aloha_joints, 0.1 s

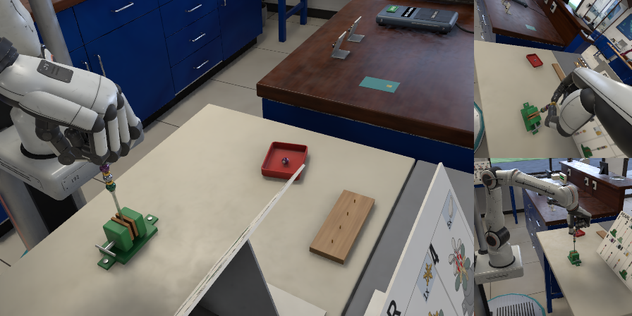R joints 36 1 103 12 87 -114, 503 -160 186, -3 1 -100, 73 68 -1, 0, tips 25 51 154, 26 80 155, 9 62 98, -14 57 87, -30 57 79. Torso joints 409. Camera 992 -451 579, -49 62 -61, 82 57 -8
[0.632, 0.018, 1.803, 0.214, 1.515, -1.994, 0.00, 0.025, 0.051, 0.154, 0.026, 0.080, 0.155, 0.009, 0.062, 0.098, -0.014, 0.057, 0.087, -0.030, 0.057, 0.079, 0.409]

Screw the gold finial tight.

[0.619, -0.119, 1.946, 0.298, 1.235, -1.622, 0.00, 0.025, 0.055, 0.152, 0.027, 0.076, 0.154, 0.009, 0.062, 0.094, -0.014, 0.058, 0.084, -0.030, 0.058, 0.076, 0.409]
